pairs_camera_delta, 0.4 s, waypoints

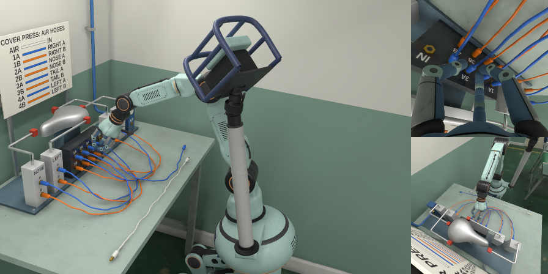R -450 39 1618, -57 70 43, -14 43 -89, 18, tips 0 -34 146, 8 4 147, -7 4 147. Base. Camera 919, 10 -89 -44

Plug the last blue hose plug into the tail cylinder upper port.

position x=+103 y=-38 z=+53 rotation rx=-2.1 ry=+22.4 rz=+8.9 grip=-1 thumb thumb_x=+0 thumb_y=+0 thumb_z=+0 index index_x=+0 index_y=+0 index_z=+1 middle middle_x=+1 middle_y=-1 middle_z=+0 | base forward=+0 left=+0 turn_left=+0.0
